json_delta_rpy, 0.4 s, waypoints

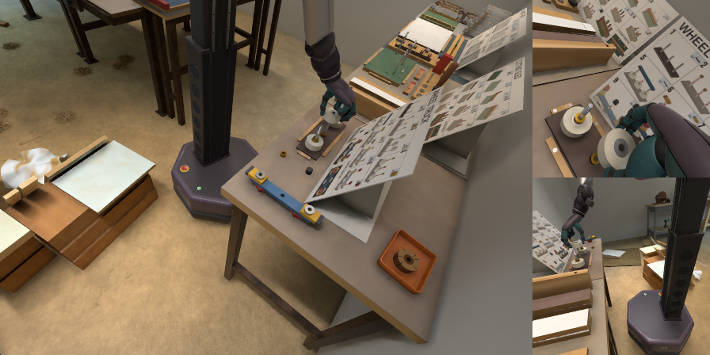R 460 104 921, 0 0 -100, 77 64 0, 49, tips 15 15 124, 24 79 125, 6 78 125, -11 42 56, -22 42 51. Base. Camera 790 -553 1412, -39 49 -78, 62 77 17

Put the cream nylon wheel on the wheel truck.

{"arm": {"position": {"x": 0.3, "y": 0.5, "z": -4.5}, "rotation": {"roll": 0.0, "pitch": -0.1, "yaw": 0.0}, "grip": 0.35, "thumb": {"thumb_x": 1.0, "thumb_y": 21.2, "thumb_z": -4.0}, "index": {"index_x": -1.2, "index_y": -12.5, "index_z": -1.9}, "middle": {"middle_x": -0.2, "middle_y": -11.4, "middle_z": -2.9}, "ring": {"ring_x": -0.2, "ring_y": 0.2, "ring_z": -0.3}, "little": {"little_x": 0.4, "little_y": 0.0, "little_z": -0.1}}, "base": {"forward": 0.2, "left": 0.0, "turn_left": 0.0}}
